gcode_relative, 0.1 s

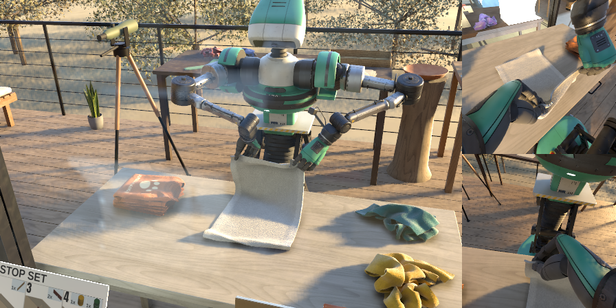R 339 -88 954, 4 -44 -90, -96 22 -16, 0, tips 16 40 124, 22 50 126, 3 48 126, -13 47 122, -27 47 109. L 330 146 954, -37 -49 -79, -92 33 22, 0, tips 19 -46 123, 22 -56 127, 3 -45 124, -12 -47 122, -27 -47 109. Base. Camera 1795 398 1733, -84 -30 -45, -32 95 -4

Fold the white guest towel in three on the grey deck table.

G4 P0
